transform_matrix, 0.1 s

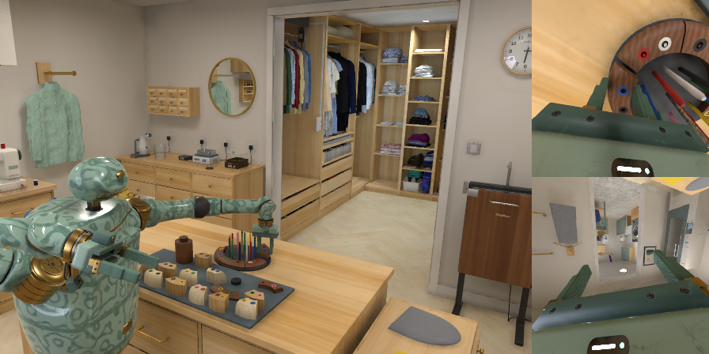R 401 -354 1296, 96 6 -29, -12 97 -21, 110. L 483 637 916, 0 0 -100, -100 5 0, 41. Base. Camera 768 -1069 1671, -16 96 -23, 99 17 1
right matrix: -0.268 -0.122 0.956 0.401 -0.238 0.970 0.057 -0.354 -0.933 -0.212 -0.289 1.296; gripper: 0.110
left matrix: -0.050 -0.999 0.003 0.483 -0.999 0.050 0.004 0.637 -0.004 -0.003 -1.000 0.916; gripper: 0.041
base: 0.000 0.000 0.000

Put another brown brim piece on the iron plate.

left matrix: -0.051 -0.999 0.003 0.482 -0.999 0.051 0.004 0.637 -0.004 -0.003 -1.000 0.914; gripper: 0.029
